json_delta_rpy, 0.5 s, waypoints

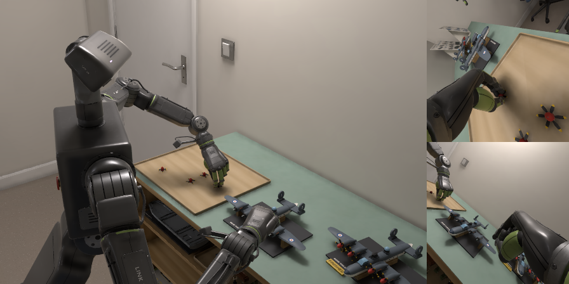R 440 -134 159, 45 47 -76, 55 53 65, 0, tips 21 44 80, 18 48 124, 6 44 74, -10 40 66, -22 38 59. L 464 336 27, 20 2 -98, -15 99 -1, 4, tips 15 -36 124, 24 -55 125, 6 -55 126, -10 -41 60, -22 -41 55. Base. Camera -28 -1123 969, 28 85 -45, 95 -31 1

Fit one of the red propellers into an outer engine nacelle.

{"right": {"position": {"x": 0.1, "y": 0.2, "z": 0.0}, "rotation": {"roll": 0.1, "pitch": 0.0, "yaw": 0.0}, "thumb": {"thumb_x": 0.0, "thumb_y": 0.1, "thumb_z": 0.1}, "index": {"index_x": -0.6, "index_y": -0.1, "index_z": 0.1}, "middle": {"middle_x": 0.2, "middle_y": 0.1, "middle_z": 0.8}, "ring": {"ring_x": 0.0, "ring_y": 0.0, "ring_z": -0.1}, "little": {"little_x": 0.0, "little_y": 0.0, "little_z": -0.1}}, "left": {"position": {"x": -2.3, "y": -16.2, "z": 39.7}, "rotation": {"roll": 2.9, "pitch": -1.4, "yaw": -1.7}, "grip": 0.00, "thumb": {"thumb_x": 0.9, "thumb_y": -5.6, "thumb_z": -1.0}, "index": {"index_x": -0.7, "index_y": 2.8, "index_z": -0.7}, "middle": {"middle_x": -0.1, "middle_y": 2.9, "middle_z": -1.2}, "ring": {"ring_x": -0.1, "ring_y": -0.1, "ring_z": -0.2}, "little": {"little_x": 0.8, "little_y": 0.6, "little_z": -0.6}}, "base": {"forward": 0.0, "left": -0.1, "turn_left": 0.0}}
